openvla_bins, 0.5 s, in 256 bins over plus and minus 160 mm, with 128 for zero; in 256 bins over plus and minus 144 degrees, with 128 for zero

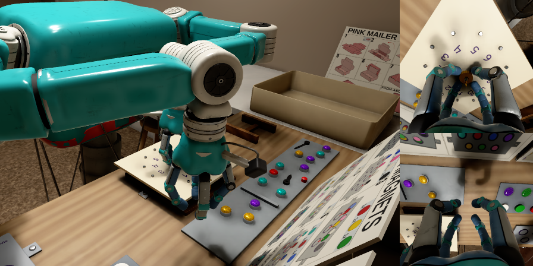R -3 110 493, -7 88 46, -99 0 -14, 31, tips 0 -22 123, 22 0 123, 0 22 123, -22 0 123. L -49 54 694, -6 89 46, -78 -33 53, 29, tips 0 21 123, 22 0 123, 0 -21 123, -21 0 123. Base. Camera 419, 6 -89 -46

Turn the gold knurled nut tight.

128 128 128 128 128 128 64 128 128 128 128 128 128 128 128 128 128 128 128 128 128 128 131 80 103 63 128 128 128 128 128 128 128 128 128 128 128 128 128 128 128
